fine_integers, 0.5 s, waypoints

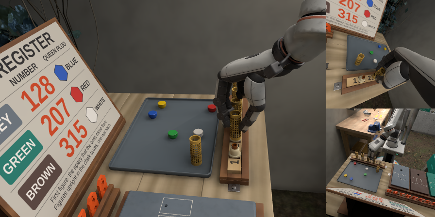R 525 -107 81, 8 -2 -100, 83 -56 8, 13, tips 20 51 176, 34 87 178, 8 84 177, -14 61 79, -31 59 72. Camera 479 542 498, 28 -82 -50, -96 -27 -9
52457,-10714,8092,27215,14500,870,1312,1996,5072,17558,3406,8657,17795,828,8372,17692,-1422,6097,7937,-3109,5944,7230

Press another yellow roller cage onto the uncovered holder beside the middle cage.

52483,-10711,7822,27267,14451,882,1540,1983,4908,17579,3416,8759,17793,829,8494,17710,-1473,6076,7936,-3052,5937,7242
